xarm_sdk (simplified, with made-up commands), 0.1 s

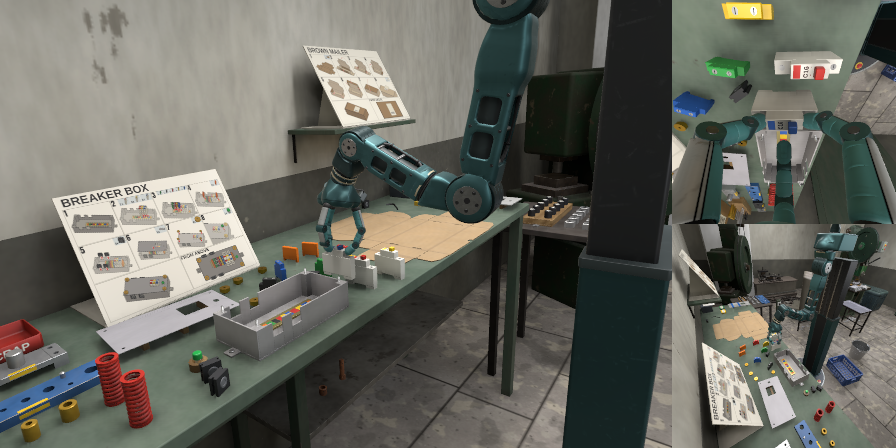R 438 44 110, 0 26 -97, -86 50 13, 38, tips 0 -31 152, 28 16 152, -15 9 148. Base. Camera -152 810 433, 58 -77 -27, -80 -59 -6
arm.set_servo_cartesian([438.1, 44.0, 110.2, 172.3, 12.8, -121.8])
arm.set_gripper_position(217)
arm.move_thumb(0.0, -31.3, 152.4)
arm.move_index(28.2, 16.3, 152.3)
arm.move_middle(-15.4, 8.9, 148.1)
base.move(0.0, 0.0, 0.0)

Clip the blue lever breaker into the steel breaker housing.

arm.set_servo_cartesian([439.4, 55.1, 137.4, 172.5, 12.5, -122.0])
arm.set_gripper_position(134)
arm.move_thumb(0.0, -20.7, 149.2)
arm.move_index(15.7, 9.0, 148.0)
arm.move_middle(-15.3, 8.8, 148.2)
base.move(-0.1, 0.0, 0.0)
